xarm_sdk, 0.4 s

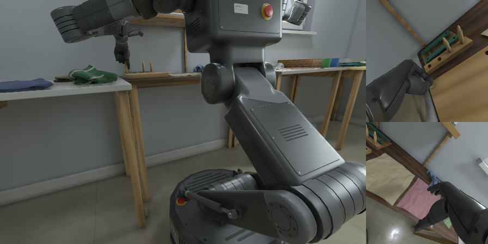R 399 -263 983, 0 0 -100, 100 0 0, 96, tips 15 -12 123, 21 106 124, 4 106 125, -13 107 122, -28 104 102. L 578 285 839, 2 -1 -100, -100 2 -2, 0, tips 26 -48 120, 17 -51 123, 6 -46 59, -10 -43 56, -22 -42 51. Base. Camera -506 429 848, 86 -39 -32, -42 -91 -3
right.set_servo_cartesian([399.1, -262.7, 982.9, -179.9, 0.0, 90.0])
right.set_gripper_position(850)
right.move_thumb(14.9, -12.0, 123.1)
right.move_index(21.1, 105.6, 124.2)
right.move_middle(3.9, 106.3, 125.3)
right.move_ring(-12.5, 106.7, 121.6)
right.move_little(-28.2, 104.3, 102.2)
left.set_servo_cartesian([578.3, 285.0, 838.6, -178.9, -0.4, -90.9])
left.set_gripper_position(0)
left.move_thumb(26.2, -48.3, 119.5)
left.move_index(17.0, -50.6, 123.1)
left.move_middle(6.1, -45.5, 59.1)
left.move_ring(-9.8, -43.2, 55.8)
left.move_little(-22.3, -41.8, 50.8)
base.move(0.0, 0.0, 0.0)

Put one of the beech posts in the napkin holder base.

right.set_servo_cartesian([400.5, -261.4, 982.8, -179.9, 0.1, 90.0])
left.set_servo_cartesian([573.6, 289.1, 831.5, -180.6, 0.0, -90.5])
left.set_gripper_position(207)
left.move_thumb(12.8, -18.3, 124.3)
left.move_index(14.8, -71.2, 125.1)
left.move_middle(6.1, -43.9, 74.8)
left.move_ring(-9.8, -41.1, 62.5)
left.move_little(-21.3, -39.9, 56.7)
base.move(-0.2, 0.1, 0.1)
